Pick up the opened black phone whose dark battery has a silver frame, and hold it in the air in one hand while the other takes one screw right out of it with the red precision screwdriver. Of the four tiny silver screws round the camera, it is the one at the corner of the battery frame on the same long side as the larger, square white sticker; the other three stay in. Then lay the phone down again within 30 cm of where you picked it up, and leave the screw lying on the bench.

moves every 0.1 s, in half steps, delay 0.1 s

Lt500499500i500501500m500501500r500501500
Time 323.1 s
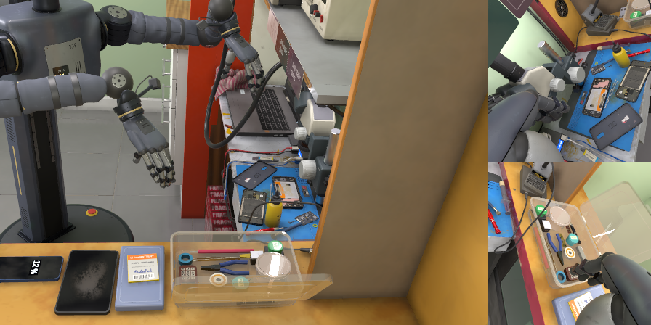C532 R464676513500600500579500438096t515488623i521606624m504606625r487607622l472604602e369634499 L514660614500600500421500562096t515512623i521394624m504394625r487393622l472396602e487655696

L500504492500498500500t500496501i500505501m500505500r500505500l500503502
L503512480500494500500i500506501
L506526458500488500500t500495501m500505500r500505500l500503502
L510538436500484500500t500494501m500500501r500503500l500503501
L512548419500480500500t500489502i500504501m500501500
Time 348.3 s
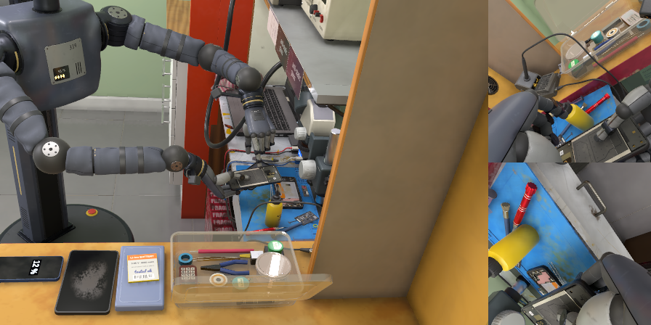C532 R524709555594491533513599491001t515539623i519556626m504553626r488549620l472550609e397685531 L528693563508599486471516594054t515499624i515404626m506456574r490460566l479461560e491664666

R436492482500498500500 L498492500t500487484i500512486
R428490482498496500500 L498490500t501490484i501511484
R417488485499492498500 L497490497500500498500t501491488i501510489
R406486489497488495500 L495492495501498496500t501489495i501510495
R399484491497484495500 L488496483504498493500t501490499i501510499
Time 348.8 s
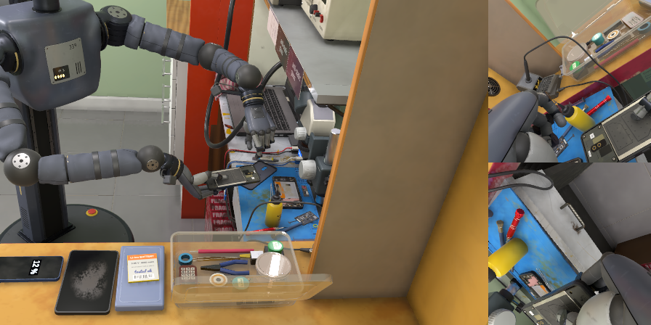C532 R506707551593491536513599490001t515538624i519555626m504553626r488549620l472550609e381688519 L528691563509599486471516594030t516484608i516423609m506456574r490460566l479461560e491663666

R399482493497484497500 L479498470505498489500i500502500e502492476
R399482493497484497500 L473500460506496483500t500496499i501505498m500500498r500500498l500500498e501490469
R397482493497484495500 L472502454507494479500t500501500i501505500m500500501r500500499l500500499
R397482493497484495500 L473506450507494481500t500497500i500505500m500500501r500500501
R397484493495484497500 L476510449506494483500t500499500i500503501r500500501l500500501
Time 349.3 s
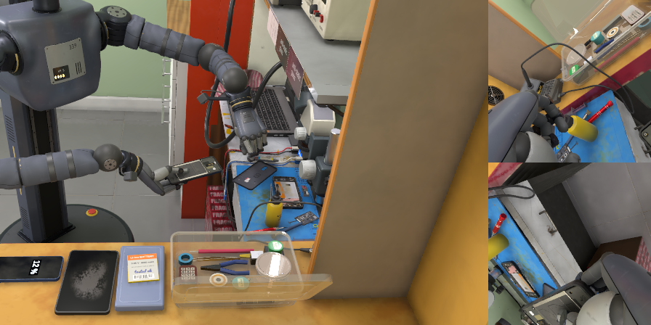C532 R479703549587489548518598489001t515538624i519555626m504553626r488549620l472550609e356685506 L523691555521597491470515594014t517474606i517433607m506456573r490460565l479461559e492662659

R399482493495482495500e406452470 L482516448506496483500t500497500
R398482495497482495500e404448478 L489522446506496485500
R397482493497484495500e404448488 L496526443503496488500t501494498i502508497m500500498r500500498l501500498
R397482493497484497500 L496528441503498488500t500499500i500501500m500499500r500499500l501500500
R399482493497484497500 L496530443503498488500t501497499i501503499m500500499r500500499l500500499
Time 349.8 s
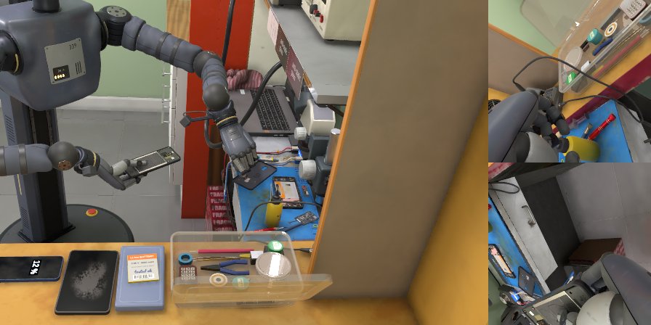C532 R450699547579489561523597488001t515538624i519555626m504553626r488549620l472550609e330673500 L520696540535594498468514594009t517471606i518436607m506457574r490460566l479461559e489663644

R399482493495484495500t498528487i500477489m500494497 L498528444503498488500t500502501i499497501m500500501r500500501l500500501
R403482492495484495500 L498528444504496491500i499498501
R411484492497486495500 L498528444504496491500
R431488495499488498500i498480490r500495497 L499530448503498488500
R455492497499492498500t498529486i498481491 L503530455502498490500
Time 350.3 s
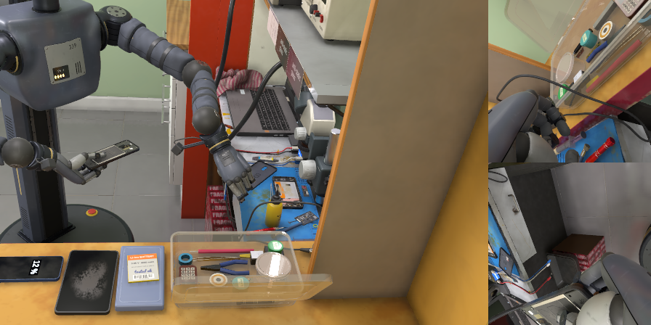C532 R424694546570489571527596488001t515537624i521554626m504553625r488550621l472550609e306659504 L519704525543590503467513593009t517470606i518436608m506457574r490460566l479461559e481664626

R480494499 L511530472501498494500
R494498499i497483492r501494497 L519530488499500496500
Ri498481492 L526532502
L531532510500500498500
L530530512
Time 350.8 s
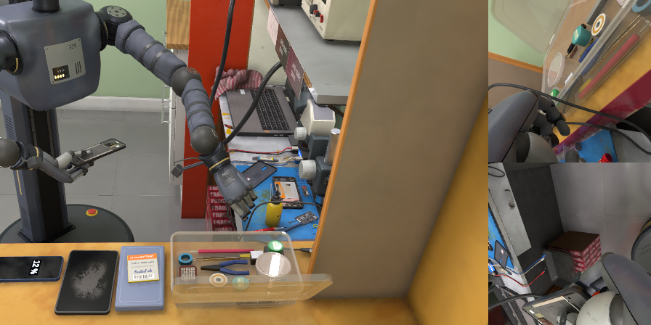C532 R417693545567489574528595488001t514537624i522554626m504553625r487551620l472550609e300654506 L523712518548588504466514593009t517470606i518436608m506457574r490460566l479461560e474666617

Ri497483492m501495498 L527528509
L519522507
L513514505
L507506504
Rt500531486i495486493l501499499
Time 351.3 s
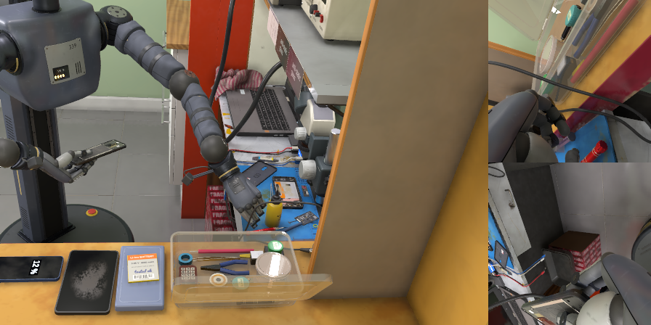C532 R417693545567489574528595488001t514536624i525552625m504553626r487551621l472550609e300655506 L530719521549587505466514593009t517470606i518436608m506457574r490460566l479461560e473668616

hold
hold
Ri496483492r502493496 L505506503
L513514505
L518522509500498500500
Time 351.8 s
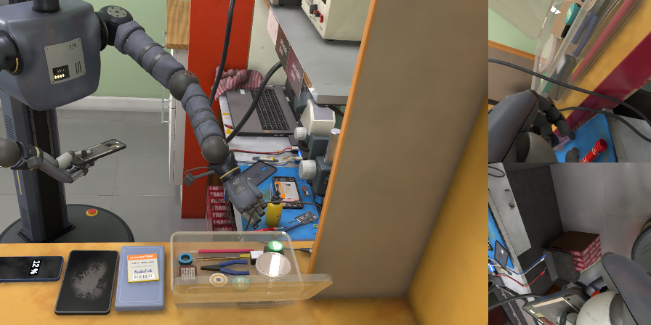C532 R417693545567489574528595488001t514537624i523554626m504553626r488551620l473549609e300655506 L530719521549587505466514593009t517470606i518436608m506457574r490460566l479461560e473668616

Rt501530486i497481491r500495497 L522526510
L522528510500498500500
L517524506
L509520504
L504518501
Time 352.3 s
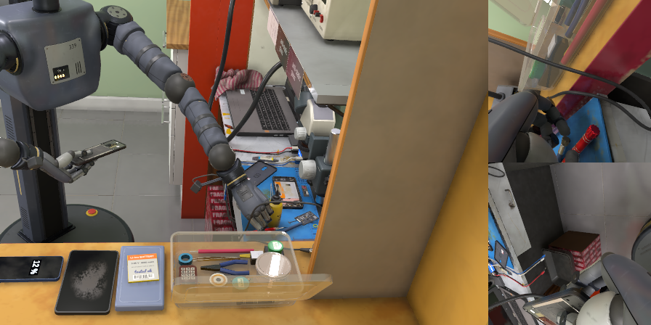C532 R417693545567489574528595488001t514537624i525553625m504553626r487551620l473549609e300655506 L536726523548587506465514593009t517471606i518436608m506457574r490460566l479461560e470670613

L502514500
L500508500
L500504500
Rt502530486r502494497
hold
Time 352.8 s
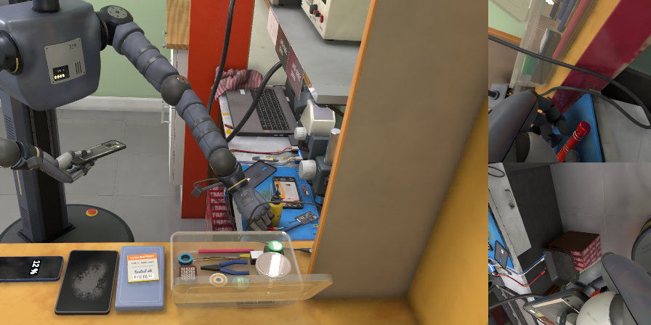C532 R417693545567489574528595488001t514537624i525553625m504553626r487551620l473550609e300655506 L536729523548587505465514593009t517470606i518436608m506457574r490460566l479461560e467671611

hold
Lt500495500i501505500
Ri494481490r500495497l501499500
Li501505500
Li500505500
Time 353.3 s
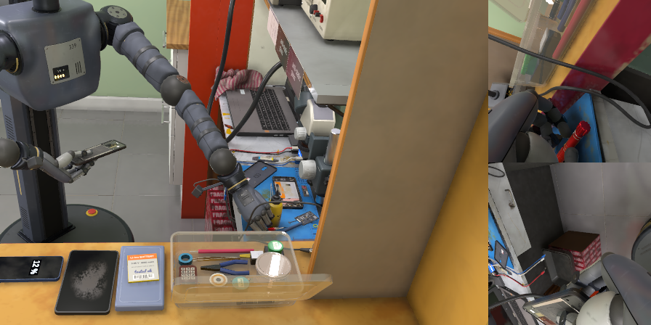C532 R417693545567489574528595488001t515537624i524553625m504553626r489551620l473549609e300655506 L536729523548587505465514593003t517467606i518440608m506457574r490460566l479461560e467671611

Lt500499500i500505500
Rt503530485i496480490 Lt500499500i500505500
Lt500502500i500501499
Lt501499499i501503498m500500499r500500499l500500499
Lt501496497i501504496m500500497r500500497l500500497
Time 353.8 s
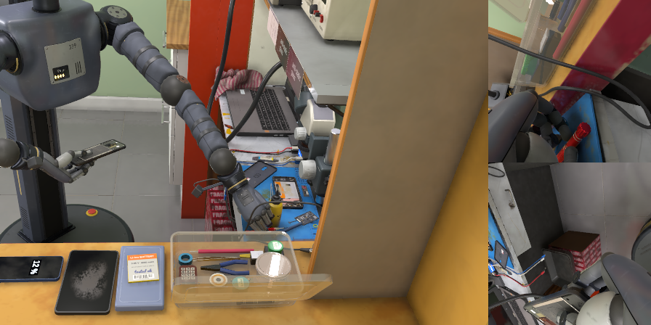C532 R417693545567489574528595488001t515537624i523553625m504553626r488551619l474549609e300655506 L536729523549587505465514593001t517466607i518444608m506457574r490460566l479461560e467670611

Lt501494497i501505497l501500497
Lm500500497r500500497
Lt500494497i501506497m500500497r500500497l501499498
Rt504530486i496479490 Lm500500497l501499498
Lm500500497r500500497l500500498
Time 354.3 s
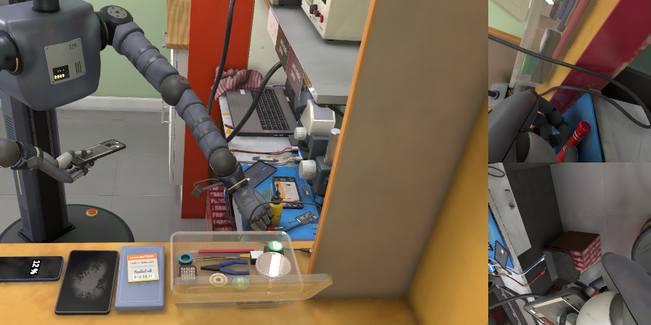C532 R417693545567489574528595488001t515537624i523553625m504553626r488551619l474549609e300655506 L536729523548587505465514593000t518466606i519444608m506456570r490460562l479460556e467671611

Lm500500497r500500497l500500498
L498498500
L498496500i501507497m500500497r500499497l500499498
L494494500500502500500
L489492501500506500500
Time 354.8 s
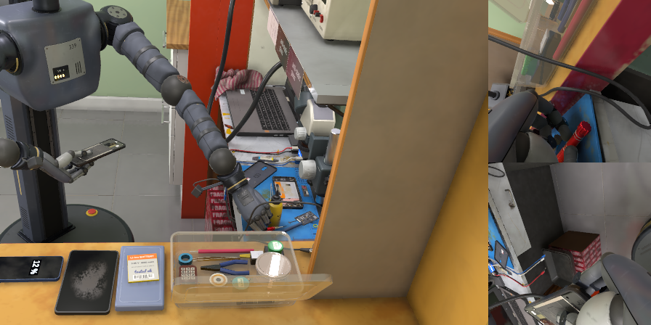C532 R417693545567489574528595488001t515537624i522554626m504553626r488550619l474549609e300655506 L536729523549587505465514593000t518466606i519444608m506456565r490459558l479460553e468671611

L483492504500512500500t500496498i501505497m500499498r500499499l500499499
L478494505500518500500t500498499i501503498m500499499r499498500e533504543
L476498506500522502500m500499501r499499501l500500501
L473498508500526502500t500497499m500500502
L473500508498524500500r500500501
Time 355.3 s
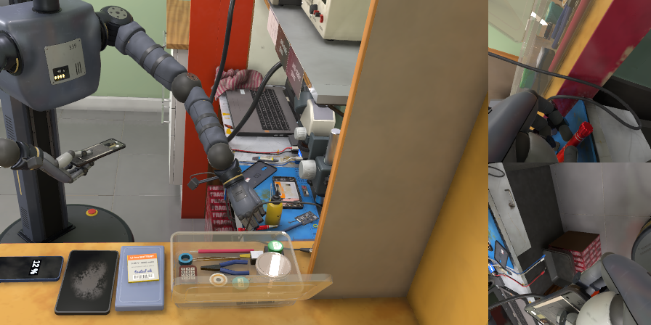C532 R417693545567489574528595488001t515537624i522554626m504553626r488550619l474549609e300655506 L531728524548587498480514597001t518466606i519444608m506455564r490458558l478459552e475672620

L478500507498522500500
L482504506500516502500t500498499m500500501
L489506503500510500500r500500501l501500501
L494508500500506500500m500500501
hold
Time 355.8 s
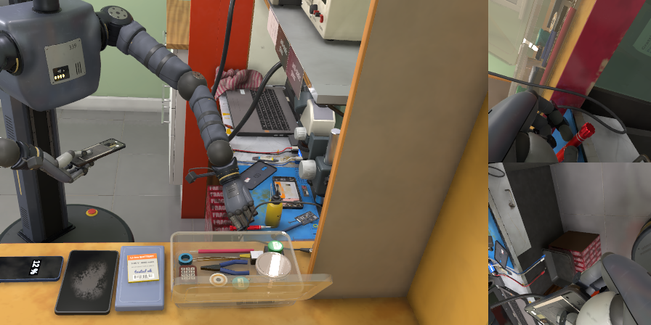C532 R417693545567489574528595488001t515537624i522554626m504553626r488550619l474549609e300655506 L526729525548587490495514599001t518466606i519444608m506456566r490458559l478459553e479674628

L500502500
hold
Rt505530486i498478489r501497498l499500500
hold
hold
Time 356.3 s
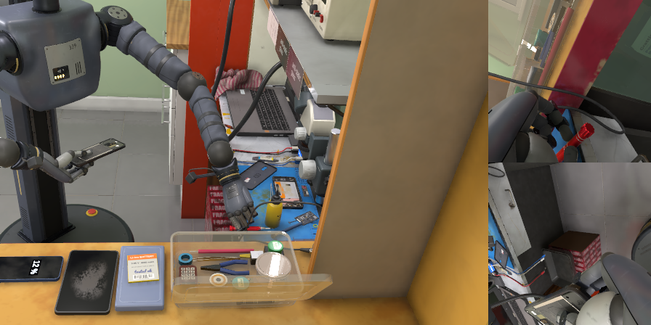C532 R417693545567489574528595488001t515537624i521554626m504553626r489550619l473549609e300655506 L526729525548587490495514599001t517466606i519444608m506456566r490458559l479459554e478674628

Ri499478489m500494497r500498499 Lt500499499i500501499
Lt501500500i500501500
Lt500502500i500498500
Lt500503500i500497500
Lt500505500i500495500
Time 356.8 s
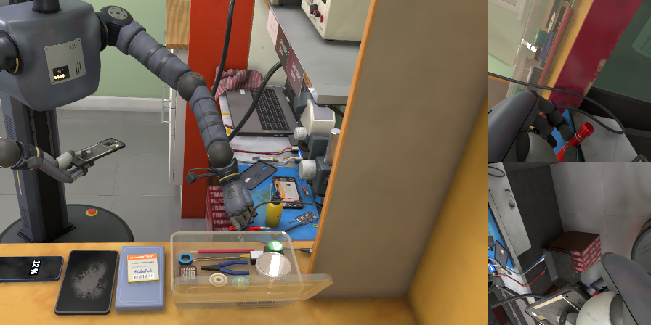C532 R417693545567489574528595488001t515537624i521554626m504553625r489551619l473549609e300655506 L526729525548587490495514599002t518466606i519443608m506456566r490458559l479459554e478674628

Lt500505501i499493500m500500502r500501502l500501501
Lt500502500m500501505r500500502
Lm500500505r500500502l500500503
Lt500499500m500500505r500500502l500500503
Lm500500503r500500502
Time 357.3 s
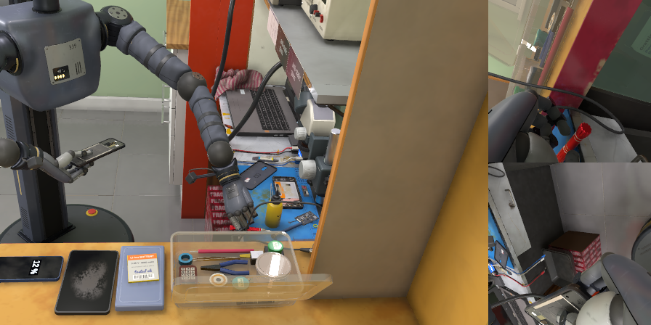C532 R417693545567489574528595488001t515537624i521554626m504553625r489551619l473549609e300655506 L526729525548587490495514599010t517471606i518436608m506456571r490458561l478460556e478674628

Lm500500503r500500502l500500502
Lr500500502
Lm500500501
Rt506530486r500499500 L500496502l501501501
L498492501r500501501
L493484502502500499500
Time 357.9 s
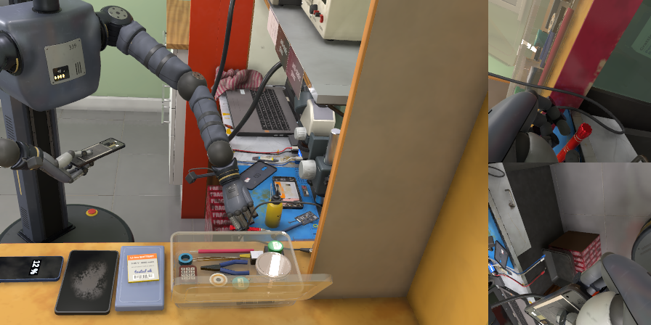C532 R417693545567489574528595488001t515537624i521554626m504553625r488551619l473549609e300655506 L525729525548587490495514599010t518470607i518436608m506456574r490459564l478460559e479674628

L487474503503500497500r500501501
L478468505506502491500
L470466511510502486500
L465466516513502483500r500500501
L463466517516504479500
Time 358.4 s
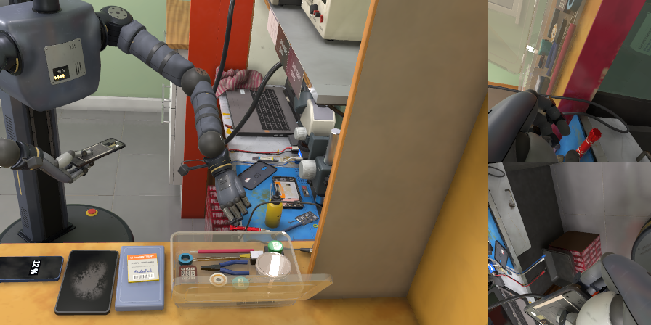C532 R417693545567489574528595488001t515537624i521554626m504553625r488551619l473549609e300655506 L520721527554584494497509600010t518470607i518436608m506456574r490460566l479461559e481672631

L468472515513502481500
L475482508509502488500
L486492505506502493500
hold
L500498502
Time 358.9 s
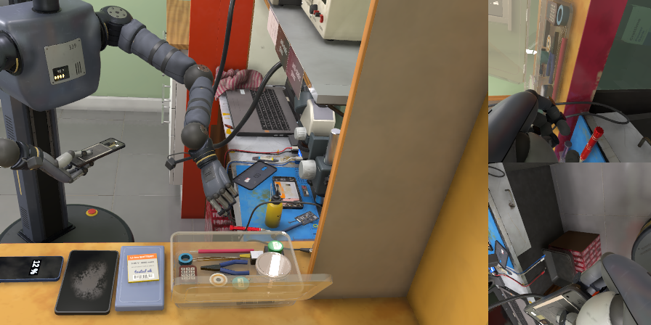C532 R417693545567489574528595488001t515537624i521554626m504553625r488551619l473549609e300655506 L514716530565576500500500600010t518470607i518436608m506456574r490460566l479461559e483670633

Rt505529486i498477488r500498499
hold
Lt500500501i499499502m500500501
Lt501507509i499491511m499499512
Lt501519517i499476517m498487534
Lt500531516i502466513m499458547
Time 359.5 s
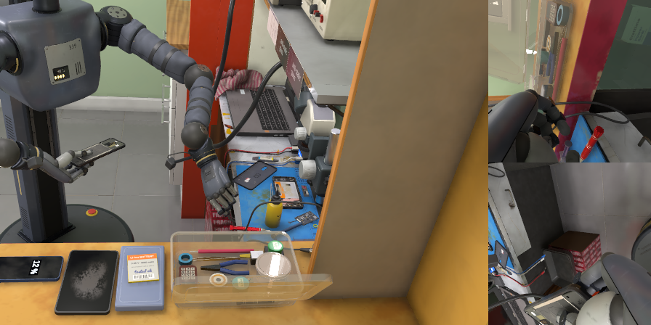C532 R417693545567489574528595488001t515537624i521554626m504553625r488551619l473549609e300655506 L514715530564576500500500600012t518472609i517433612m506457577r490460566l479461559e483670633

Lt499530509i505470505m500446539
Lt498524501i506485501m501454518
Lt497513499i505495500m502472503
Lt498507498i503498499m501487499
hold
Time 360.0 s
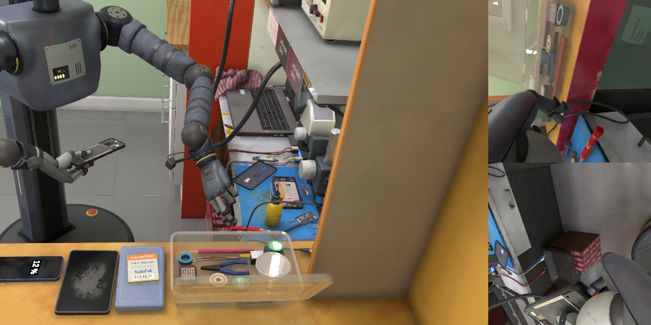C532 R417693545567489574528595488001t515537624i521554626m504553625r488551619l473549609e300655506 L514715530564576500500500600096t516510624i522397625m506400626r490460566l479461559e483670633

hold
hold
hold
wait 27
L498502501501500496500t500487502i500504500m500507500
L494504500500500492500t500482502i500509500m500512500
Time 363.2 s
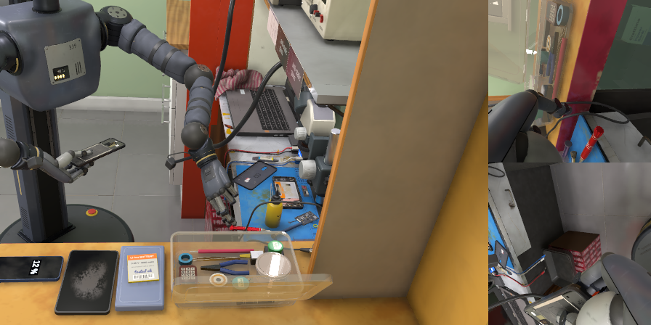C532 R417693545567489574528595488001t515537624i521554626m504553625r488551619l473549609e300655506 L514715530565576500500500600096t515512623i524399626m506394625r490460566l479461559e483670633

Rt506529487r500499500 L488508499499500487500m500512500e498502500
L485508500500500484500t500488500m500512500e496506499
L483510502501500480500t500489500i500506499m500512500e494514499
L483512502500500477500t500487500i500509500m500512500
L484512500500502477500t500488500i500510500m500512500
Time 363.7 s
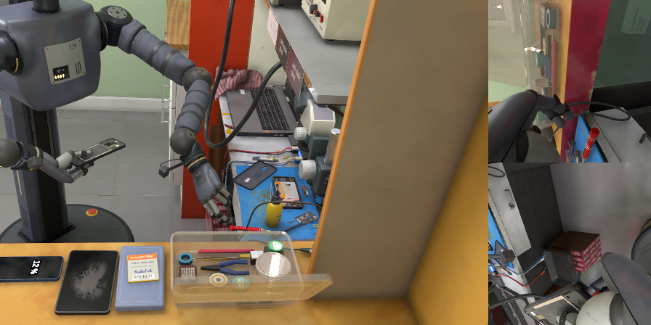C532 R417693545567489574528595488001t515537624i521554626m504553625r488551620l473549609e300655506 L511718530575566500500500600063t515490625i523411626m506413625r490460566l479461559e482672633

L485510500500502477500t500490500i500510500m500512500
L483512502500502475500t500491500i500510500m500512500
L483512502500500475500t500491500i500512500m500512500
L487514501500500477500t500498500i500513500m500505500
L492514500499500479500t500496500i500507500m500505500
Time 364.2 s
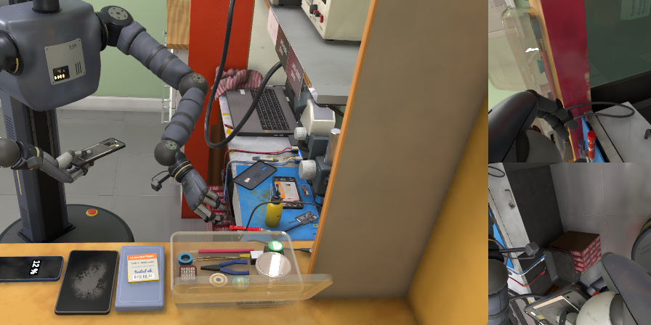C532 R417693545567489574528595488001t515537624i521554626m504553625r488551620l473549609e300655506 L508720530588548499501500600030t515475625i523428626m506431626r490460566l479461559e479677632

L495514497501500480500t500498499i500503499m500502499
L500514494501500480500t500488497i500504498m500507498r500500498l500500499
L502512492499500479500t500497499i500503499m500501499r500500499l500500501
L504514493499500479500t500493498i500506499m500503499r500500498l500500499
L503516495500500482500t500505501i500499501m500498501r500500501l500500501
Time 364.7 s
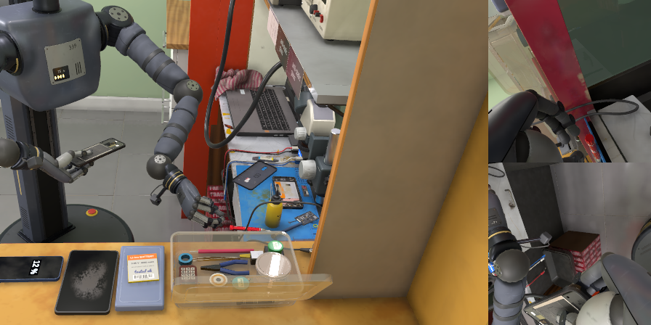C532 R417693545567489574528595488001t515537624i521554626m504553625r488551620l473549609e300655506 L507723529595530499501500600016t515468623i523436625m506436624r490460565l479461559e475682629

L504516493500500482500t500499500i500499500m500501500r500500501l501500500
L506514493499500479500t500505502i500497501m500498501l500500501
L504514493499500479500
L503514495500500482500
L503512495500500484500t500501500
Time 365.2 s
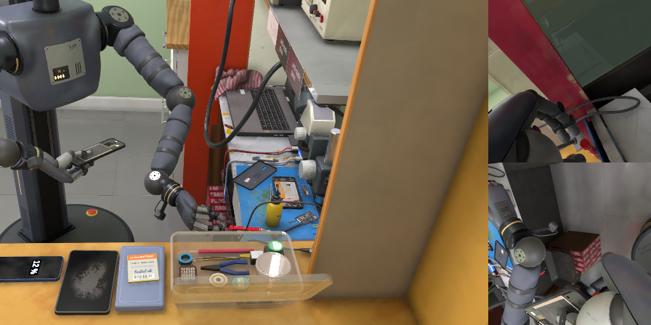C532 R417693545567489574528595488001t515537624i521554626m504553625r488551620l473549609e300655506 L509726527599512499501500600021t515471624i523435625m506435625r490460566l478461560e470686625

L503510497499500487500
L501506496500500492500
hold
L500500500
hold
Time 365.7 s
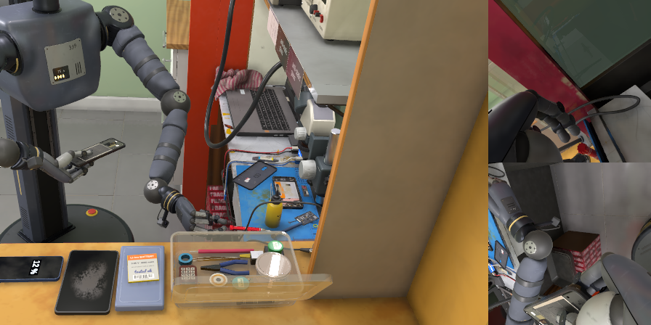C532 R417693545567489574528595488001t515537624i521554626m504553625r488551620l473549609e300655506 L509728526600503499501500600022t515472624i523435625m506435625r490460566l478461560e466688622

hold
L504500499t500497500i500502500m500501500
L510500500t500493498i500504499m500503499r500500499l501500499
L515498500t500498500i500501500m500501500r499500500l501500500e503490497
L520500501t500501500r500500501
L523500500r500500501
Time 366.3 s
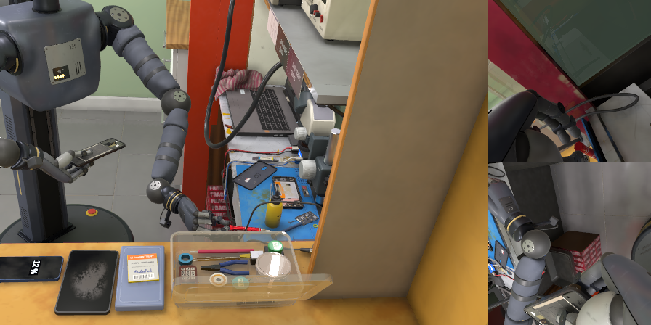C532 R417693545567489574528595488001t515537624i521554626m504553625r488551620l473549609e300655506 L512728526600503499501500600016t515468624i523437625m506437625r490460566l479461559e467687621

L523502500
L523500498500500498500
L521500499
L516500500
L512500501
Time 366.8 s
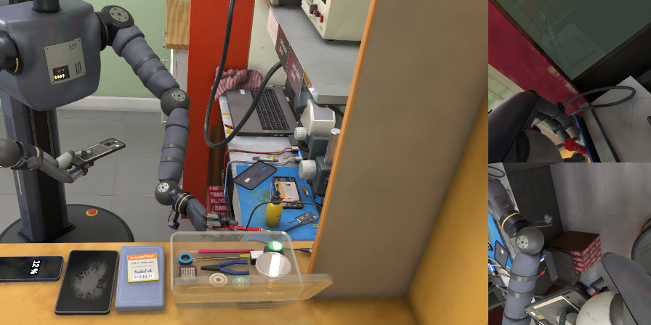C532 R417693545567489574528595488001t515537624i521554626m504553625r488551620l473549609e300655506 L518728525600503499501500600019t515470624i523436625m506436625r490460566l479461560e466686620

L506498500
hold
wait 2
Lt500496500i500505500m500504500
hold
Li500505500m500504500
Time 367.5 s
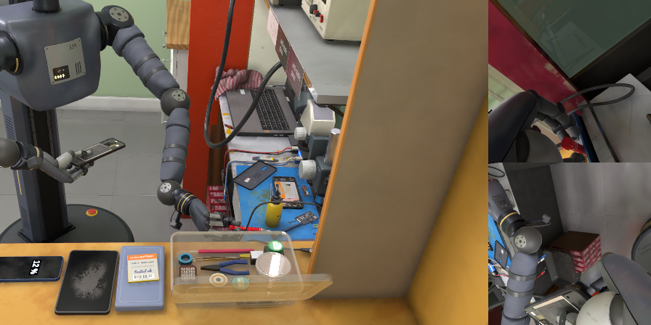C532 R417693545567489574528595488001t515537624i521554626m504553625r488551620l473549609e300655506 L519728525600503499501500600018t515469624i523437626m506437625r490460566l479461560e466686620

Lt500496500i500506500m500504500
Li500505500m500504500
Lt500497500i500506499m500504500
Lm500505500
Lt500501500i500501499m500505500
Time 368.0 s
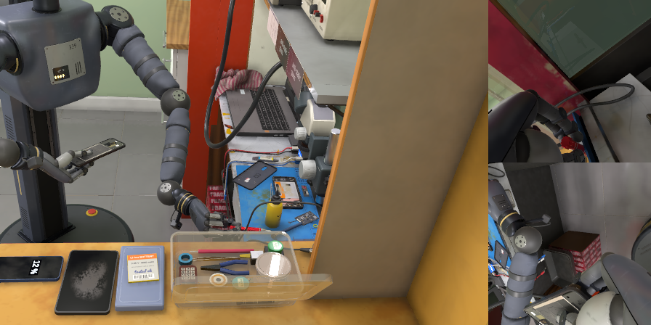C532 R417693545567489574528595488001t515537624i521554626m504553625r488551620l473549609e300655506 L519728525600503499501500600006t515465624i524444626m506443625r490460566l479461560e466686620

L500500500m500505500
Lt500493498i499503499m500501499r500500499l500500499
Lt501486496i499505499m500501498r500500497l500500497
Lt501488497m500502498
Lt501489497i498506498m500505497r500500497l501500497
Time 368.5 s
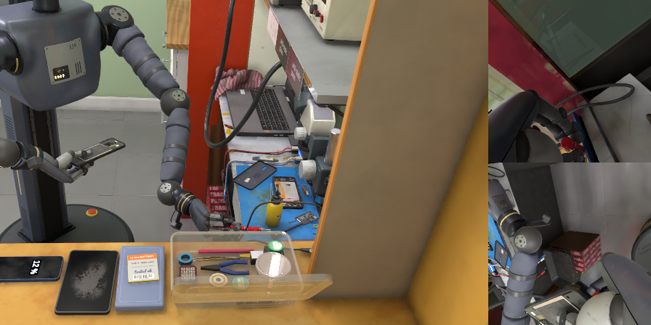C532 R417693545567489574528595488001t515537624i521554626m504553625r488551620l473549609e300655506 L519728525600503499501500600003t515464624i524446625m506446625r490460565l479461559e466686620

Lt501492497i498507497m499507496r500500497l501499497
Lt501491497i498508497
Lt501489496i499507498m500505498r500500497l500500498
Lt501488496i499506498m500503499r500500497l500500498
L500498500
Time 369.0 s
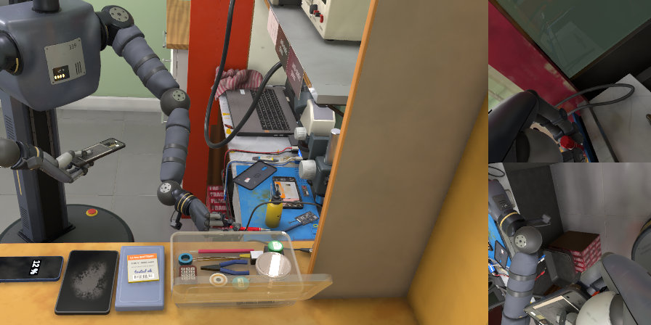C532 R417693545567489574528595488001t515537624i521554626m504553625r488551620l473549609e300655506 L519728525600503499501500600001t515463624i524447625m506447624r490460561l479460555e466686620

L498496500r500499497l500499498
L496488499500500502500
L494480500499500504500
L488468499499500512500m500504498r500499499l500499499
L482458500500500523500
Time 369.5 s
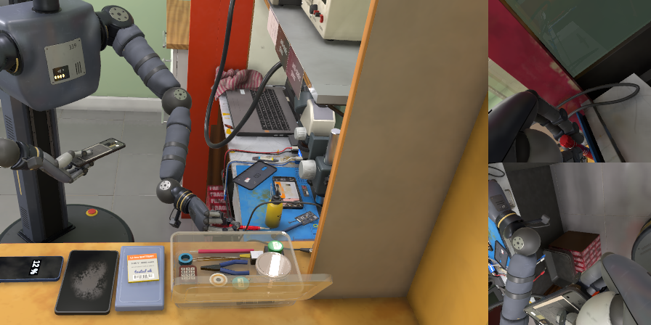C532 R417693545567489574528595488001t515537624i521554626m504553625r488551620l473549609e300655506 L518726525600504499501500600000t515462624i524447625m506446625r490459557l479459552e468685621

Rt505528487r501498500 L478450499501500529500
L478448499501500531500r499499499e533462518
L480456499501500529500
L485470500501500521500i498507497m500505498r499499499
L492484500499500512500m500504498
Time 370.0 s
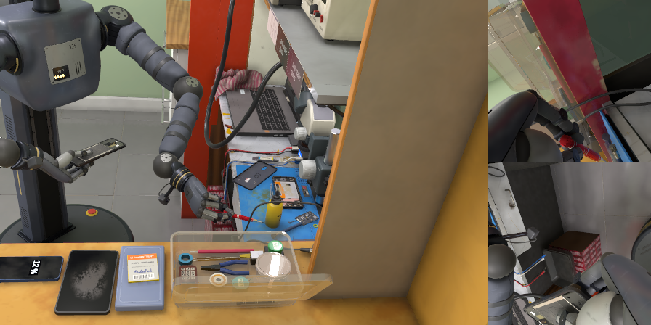C532 R417693545567489574528595488001t515537624i521553625m504553625r489551620l473549609e300655506 L513715525596529499501500600000t515462624i524447625m506446625r490458556l478459551e476677626

hold
L500498500
L500498500500500500500
hold
hold
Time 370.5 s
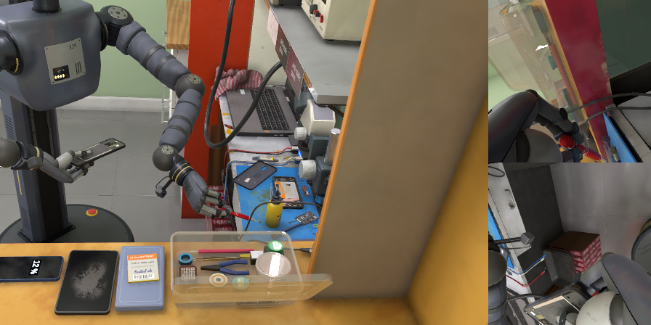C532 R417693545567489574528595488001t515537624i521553625m504553625r489551620l473549609e300655506 L512713525594534499501500600000t515462624i524447625m506446625r490458556l478458551e477676627

L497488505500500508500
L491474510500500516500
L484454517501500529500t502488496m500505498
L476440523501500539500t502489497m500504498
L472428528501500548500t502488496m500505498
